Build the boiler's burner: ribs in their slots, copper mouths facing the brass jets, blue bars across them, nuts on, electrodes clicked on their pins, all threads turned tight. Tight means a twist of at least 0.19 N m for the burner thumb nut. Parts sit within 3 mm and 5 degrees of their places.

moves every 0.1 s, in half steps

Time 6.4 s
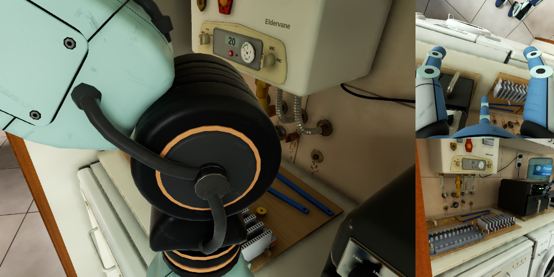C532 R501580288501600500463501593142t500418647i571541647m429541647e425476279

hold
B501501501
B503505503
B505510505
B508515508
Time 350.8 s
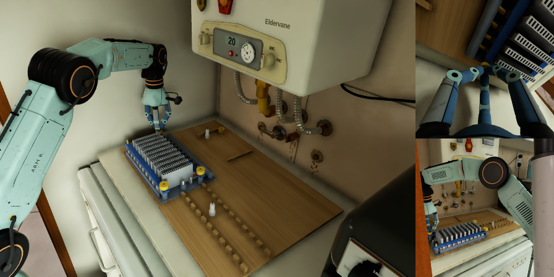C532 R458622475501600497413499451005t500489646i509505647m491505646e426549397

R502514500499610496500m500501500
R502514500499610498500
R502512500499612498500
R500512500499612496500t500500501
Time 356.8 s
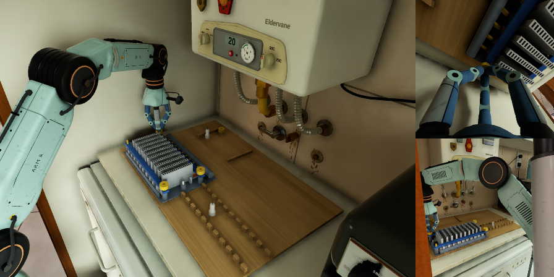C532 R458622475501600497419499441005t500490646i509505647m491506646e427549397

R500514500499590498500
R500512498499610498500
R500512498499612496500
R500512498499612496500t500500501m499499501
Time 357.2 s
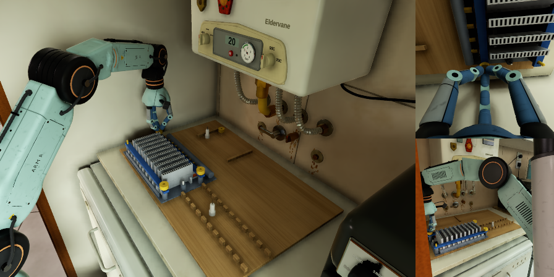C532 R458622475501600497400502509005t500490646i509505646m491506646e426549397

R500512498499610498500
R500512498499614498500i500501501
R500512500499612498500
R500512500499610498500
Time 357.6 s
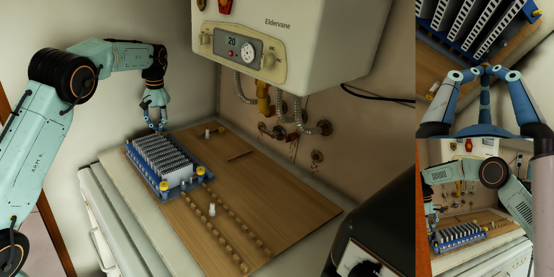C532 R458622475501600497438503578004t500490647i509505646m491506646e427549397

R500512500499612496500m499499501
R500512498499612496500t500499500i500502500
R500510498499602498500
R500500500498560500500i501502501
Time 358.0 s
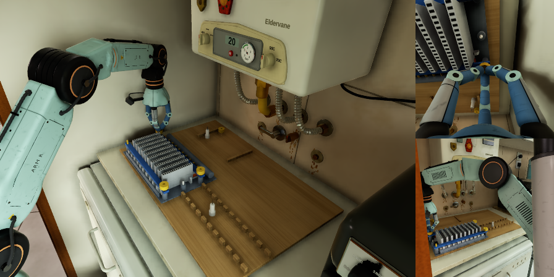C532 R458622475501600497512503599004t500490647i509504646m492506646e427549397

R500490500500514500500
R500490500500456502500m498499501
R500494498499412504500m499500500
R500500500499394504500i500499500m500501500
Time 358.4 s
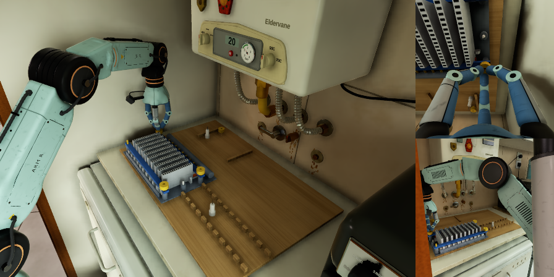C532 R458621475501600497488503599006t500489647i510506647m490504647e427549397

R500500500501392504500
R500500500501390504500
R500500500499390504500
R500500500500392502500
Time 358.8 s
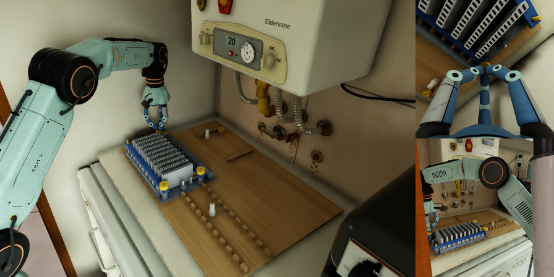C532 R458621475501600497420502559006t500489647i510505647m491505647e427549397

R500500500500390502500
R500500500499392504500
R500500500499390504500
R500500500499388504500
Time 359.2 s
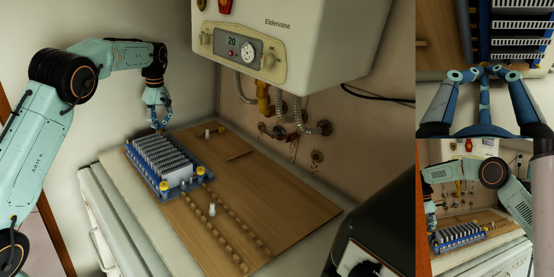C532 R458621475501600497400501492006t500489647i510505647m491505647e426549397

R500502500501400504500
R500514500500442502500
R500520500500490500500
R500514500500546498500
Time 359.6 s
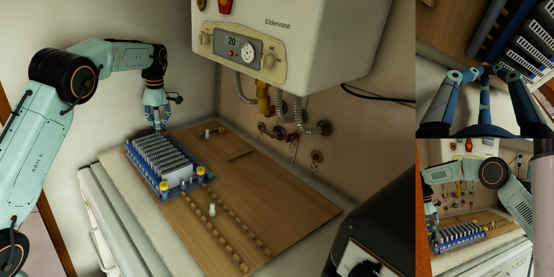C532 R458622475501600497419499441005t500489647i510505647m491505647e427549397

R500514500500590498500
R500514500499608498500i499501499
R500514500499612498500t500501500m499500500
R500512500499612496500
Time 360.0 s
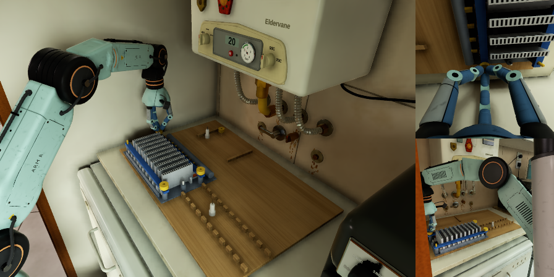C532 R458622475501600497400501508005t500489646i509505646m492506646e427549397

R500512498499614496500
R500512498499610498500i500500501
R500510500499612498500t500498501
R500510500499612498500m497498502
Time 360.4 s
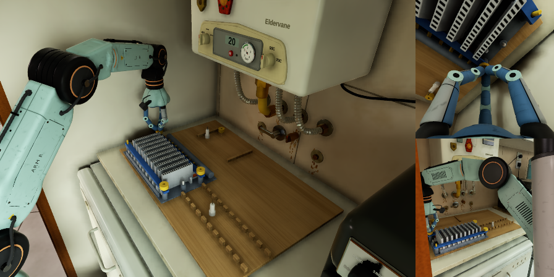C532 R458622475501600497438503579003t500491646i509503646m493507646e426549397

R502512500501612496500t500498501i500503501
R502512500501612496500t500498501m496498502
R502512500499602498500i500505502
R502512500499562498500t500497501i499506502m494499502
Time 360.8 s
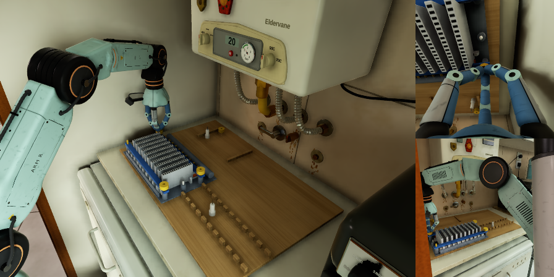C532 R458622475501600497512503599003t500490646i510501646m493505646e427549397

hold
R504512501500506500500i499507502m494500502
R504512501i500508502
R504508501i500509502
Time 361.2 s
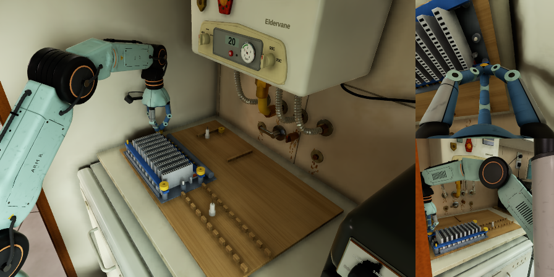C532 R458622475501600497522502598003t500490646i509502646m492504646e427549397

R502498500i500510502m494501502
R502490500498492500500t500498501
R502490500500452502500t500501500m497501501
R500496500499412504500i501497500m502501500
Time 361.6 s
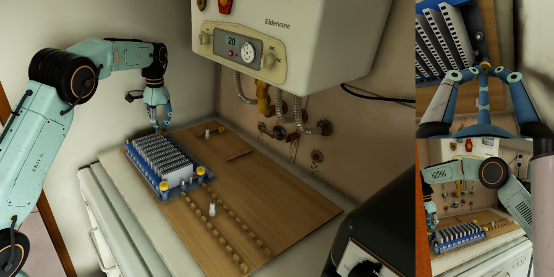C532 R458621475501600497507503600011t500488647i508511648m487505648e427549397

R500498500499394504500i501495499m504500499
R500500500501392504500i500495499
R500500500501390504500m502500499
R500500500500390502500
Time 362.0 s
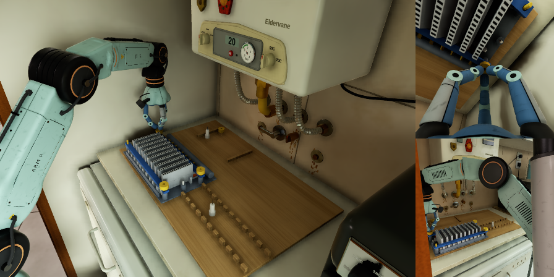C532 R458621475501600497432503574006t500489647i509506647m490505647e427549397

R500500500500392502500
R500500500499392504500
R500500500499392504500
R500500500499392504500
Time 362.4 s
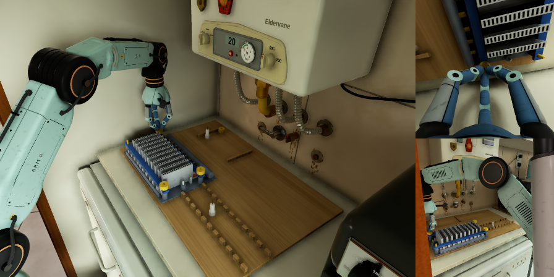C532 R458621475501600497401501512006t500489647i509506647m491505646e426549397

R500500500499390504500
R500504500499400504500
R500514500501440502500
R500520500502488500500
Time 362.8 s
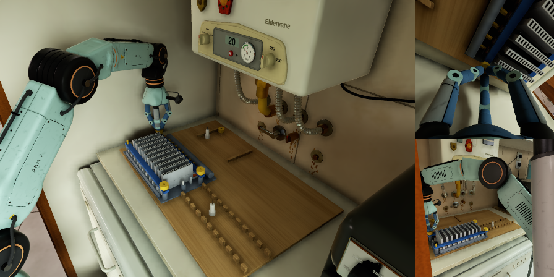C532 R458622475501600497420499440006t500489647i509506647m491505646e427549397

R500514500500540498500
R500512500499578498500
R500512500499592498500
R500510500500586498500t500494499i506506500m492503501
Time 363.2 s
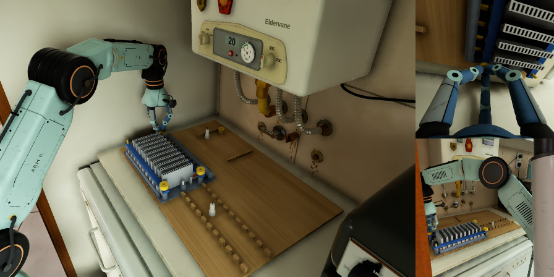C532 R458622475501600497402501480006t500488647i510503646m492507646e427549397

R500502500504554501500t500486499i513511500m484506501
R500494500506520501500t500484499i515513501m481507502
Rt500492500i511508501m484506502
R500496500t500499500i502501500m497502500
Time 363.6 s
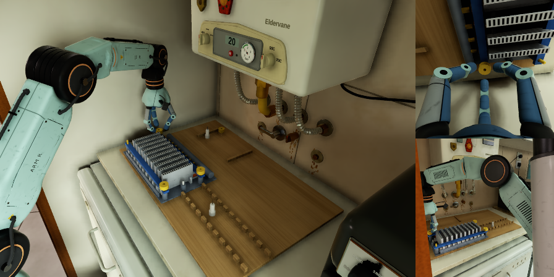C532 R458622475500600500400500503035t500474646i522513646m478512647e426548395

Rt500502500i498498500m503499499
Rt500502500
Rm503499500
hold
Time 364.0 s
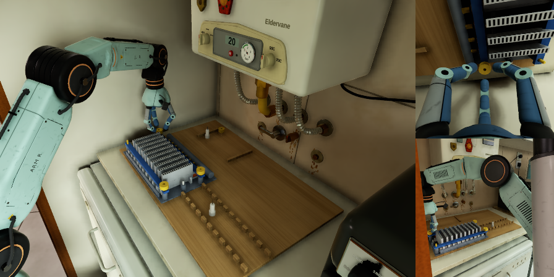C532 R458621475500600500400500503033t500476646i521513646m478512646e426548395

R500502500
R500514498
R500522498
R500518498
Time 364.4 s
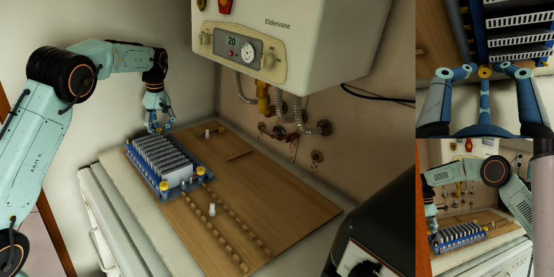C532 R458624475500600500400500504033t500476646i521512646m479512647e427548395

R500512500
hold
hold
Rt500504500i496498500m504497500
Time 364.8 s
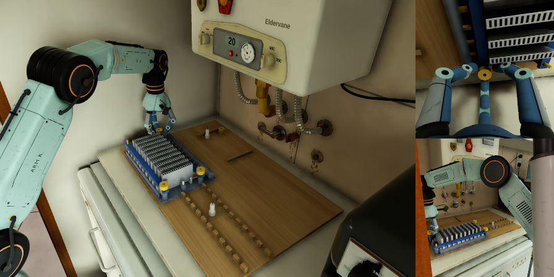C532 R458626475500600500400500504032t500476646i521512646m479512647e427548395

hold
Rt500504500i496497500m505497500
Rt500504500i496497500m505498500
Rt500504500i496497500m502499500
Rt500501500i499499499m502499499
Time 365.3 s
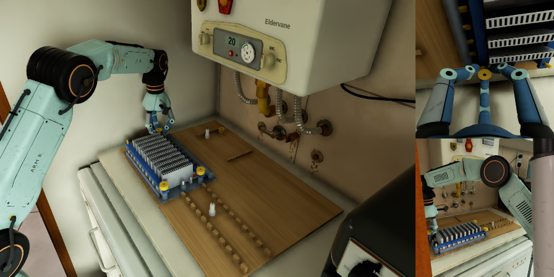C532 R458625475500600500400500504023t500481647i517510647m483510647e427548395

Rt500505497i492496496m509495495
Rt500510495i486492492m515491491
R500500500500506500500t500509496i488493494m514492493
R500500500500526500500m513493494
R500498500500544500500
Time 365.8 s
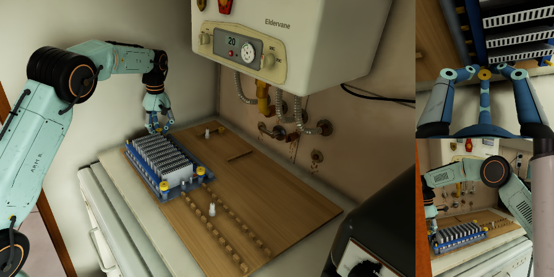C532 R458626475500600500401500512020t500482646i516509646m485510646e427548395

R500498498500550500500m511492494
R500500498500548500500i487495494m510490494
R500500498500544500500t500510495i485495492m511488492
R500498498500538500500t500512494i483495491m513487491
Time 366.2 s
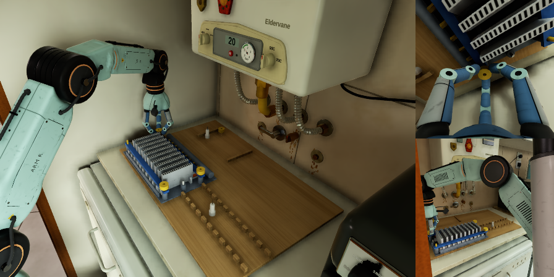C532 R458626475500600500411500545020t500482646i517507646m486511646e427548395

R500498498500534500500t500513494i481494491m514486491
R500498498500530500500m514485491
R500498498500526500500t500512494i481495491m513484490
R500498498500524500500
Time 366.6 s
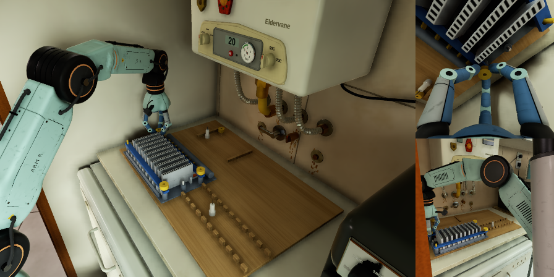C532 R458626475500600500423500564019t500482646i516507646m487511646e427548395

R500498498500522500500
R500498498500520500500
R500498498500516500500i481496490m512483490
R500498498500514500500
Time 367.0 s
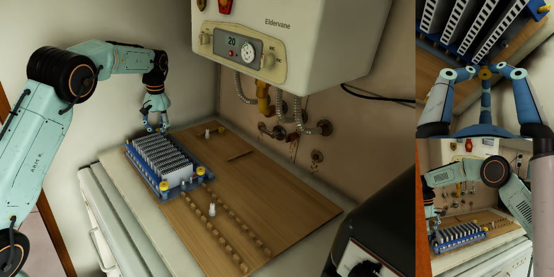C532 R458626475500600501433500574019t500482646i517507646m487511646e427548395

R500498498500514500500i480497490m511481490
R500498498500512500500t500509496i487496494m509488494
Rt500503499i496499499m502496499
Rt500499500i501501500m499501500
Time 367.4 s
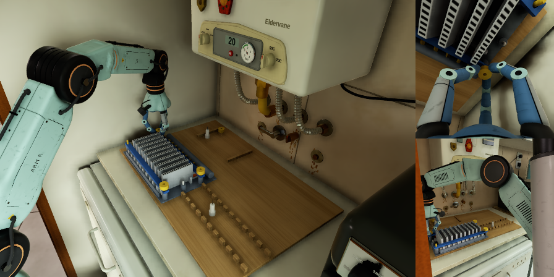C532 R458626475500600501439500579020t500482646i518506646m487512646e427548395

Rt500497500i502502500m497501500
Rt500495500i503503500m496501500
R500500500
Rt500498500
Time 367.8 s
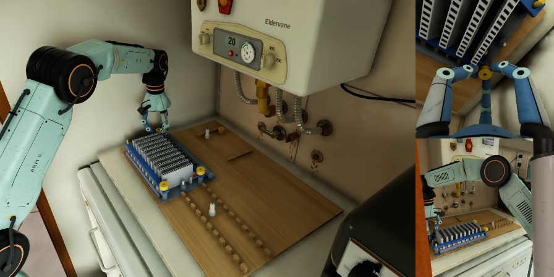C532 R458625475500600501439500579029t500477646i520509646m483514647e427548395

Rt500499500i501502500m497500500
Rt500499500i501502500m496499500
Ri501502500
Rt500499500
Ri500501500
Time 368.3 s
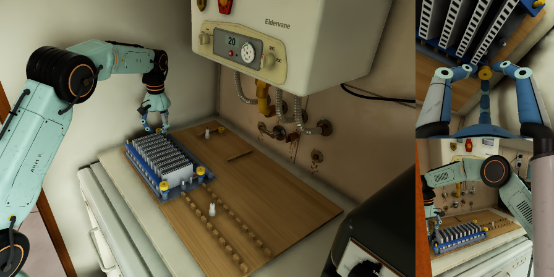C532 R458626475500600501439500579033t500476646i522512646m479513647e427548395

hold
R500500500500492500500
R500500500500464500500
R500500500500436500500
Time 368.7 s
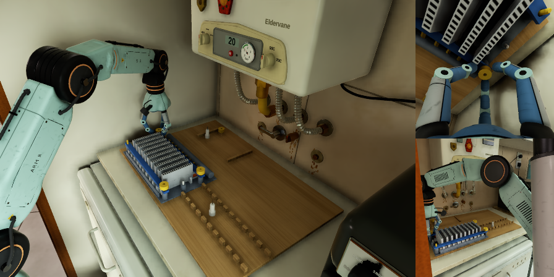C532 R458626475500600501426500567034t500476646i522512646m479513647e427548395

R500500500500426500500
R500500500500424500500
R500500500500422500500
R500500500500428500500
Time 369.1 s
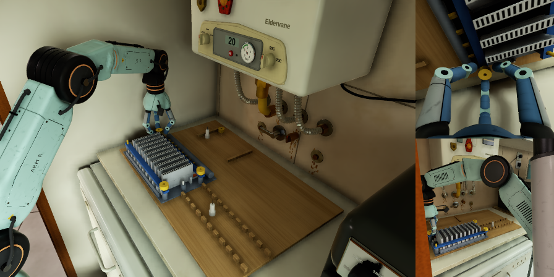C532 R458626475500600500401500516034t500476646i522512646m479513647e427548395

R498500500500458500500
hold
hold
Ri499500500m501499500
R500500500500500500500t500504501i496498500m504497500
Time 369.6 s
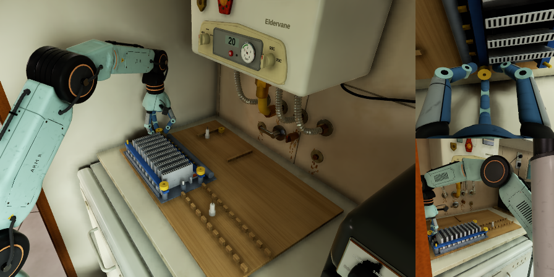C532 R458626475500600500400500504033t500476646i521512646m479513647e427548395

hold
Rt500504500i496498500m504497500
Rt500506500i496498500m505497500
Rt500506500i496498500m505497500
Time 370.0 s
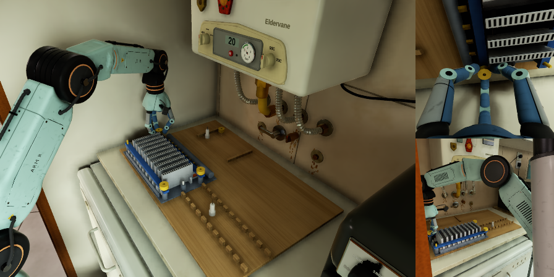C532 R458625475500600500400500504023t500481647i517510647m483510647e427548395

Rt500500499i496498500m500500499
Rt500504498i496498498m505496497
Rt500510495i490494494m512492493
Rt500513495i488493493m515491492
hold
R500500500500514500500m514492493
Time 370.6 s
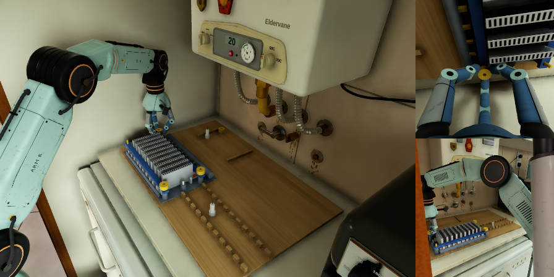C532 R458626475500600500400500505020t500482647i515509646m484510647e427548395

R500500500500538500500
R498500500500550500500t500511495m513491493
R499500498500550500500t500512495i486494493m513489493
R499500498500546500500t500513494i483494492m513487492
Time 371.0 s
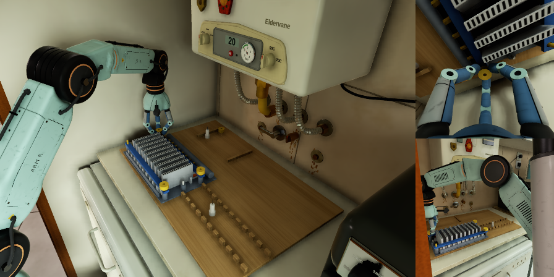C532 R458626475500600500408500539019t500482647i516506646m486512647e427548395

R498500500500540500500t500515493i482495491m514485491
R500500500500536500500t500513494i484498493m512485492
R500500500500532500500t500514493i482499492m513483490
R500500500500528500500t500515493i480499491m513481490
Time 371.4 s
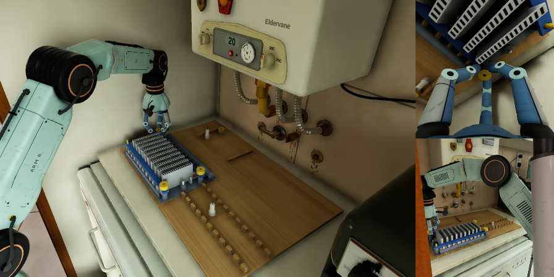C532 R458626475501600501421500561019t500483646i516504645m488513646e427548395

R500498500500524502500i480500491m512479490
R500498500500522502500i479502491
R500500500500522500500m511477489
R500500500500520500500i478504491m510476489
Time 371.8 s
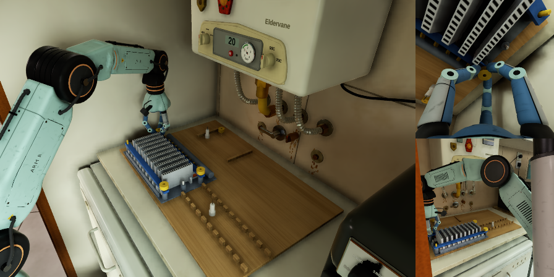C532 R458626475500600501431500572018t500483646i516503645m488514646e427548395

R500498502500516500500
R500498502498514500500t501514493i478505491m510475489
R500500500500512500500t501514493i479504491m511478489
R500500500500510500500t500507497i491500497m507491496
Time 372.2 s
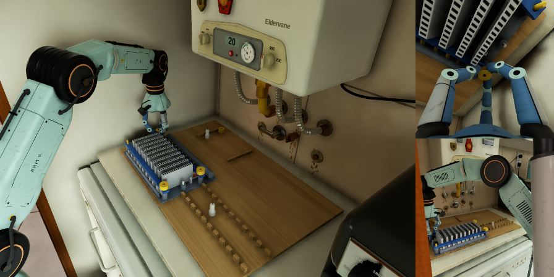C532 R458626475500600501438500578018t500483646i516503645m488514646e427548395

Rt500499500i501500500m499500500
Rt500497500i502502500m497500500
Rt500496500i503504500m495501500
Rt500494500i505507500m492501500
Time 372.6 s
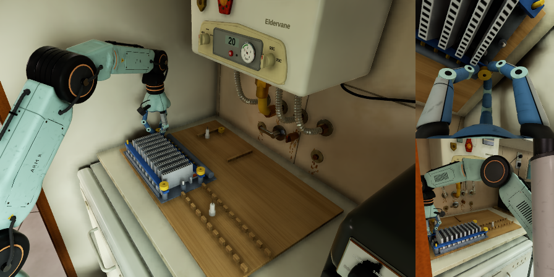C532 R458626475500600500439500579026t500479647i519505645m485516646e427548395

Ri504508501m492499500
Ri502506501m494498500
Rm497498500
Rm499498500
Ri500501500
hold
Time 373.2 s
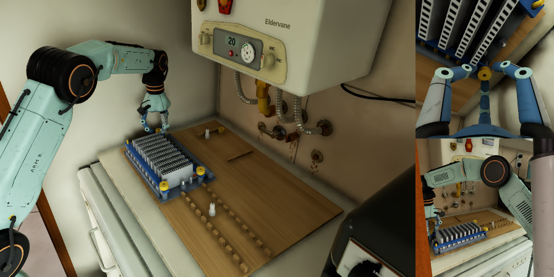C532 R458626475500600500439500579034t500475647i522512646m478513646e427548395

hold
R500500500500468500500
R500500500500434500500
R500500500500422500500
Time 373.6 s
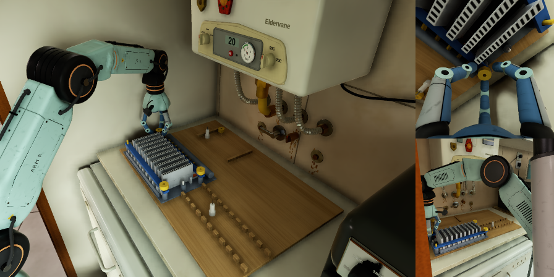C532 R458626475500600500417500556034t500475647i522512646m478513646e427548395

R500500500500424500500
R500500500502424500500
R500500500502428500500
R500498500500454500500
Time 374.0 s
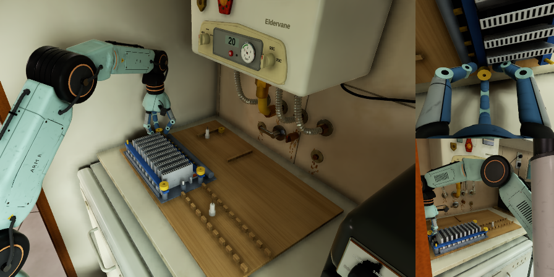C532 R458626475500600500400500507034t500475647i522512646m478513646e427548395

R500498502
hold
hold
Rt500505500i496498500m504498500
hold
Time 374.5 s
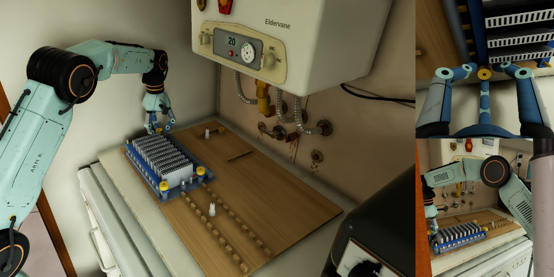C532 R458625475500600500400500504033t500476647i521512646m479512646e427548395

Rt500505500i496498500m504498500
Rt500505500i496498500m504497500
Rt500503500i496498500m504497500
Rt500500499i496498500m504497500
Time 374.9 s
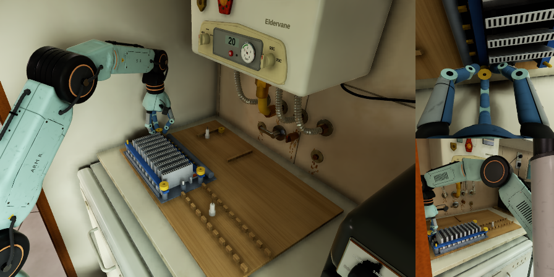C532 R458625475500600500400500504023t500481647i517509647m483510647e427548395

Rt500504499i497499499m503498499
Rt500510496i491495495m509495495
Rt500515493i485492491m515491490
Rt500516492i483490490m517490489
R500500500500504500500t500513494i487492492m514491492
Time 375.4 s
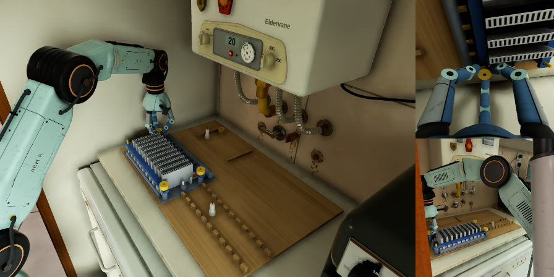C532 R458626475500600500400500505019t500483646i515509646m485510646e427548395

R500500500500522500500t500511495i490493494m510492494
R500500500500542500500
R500500500500550500500i489494494
R499500498500550500500t500512495i485494493m511489493
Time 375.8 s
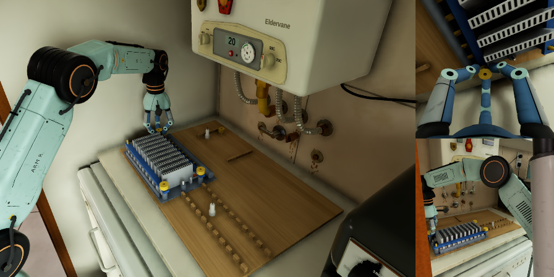C532 R459626475500600500406500533020t500483646i518506646m487511645e427548395

R499500498500544500500t500513494i482494492m511487493
R497500497500540500500t500515493i479494490m512487492
R498500500500534500500i480496490
R500500500500530500500i481498491m513485491
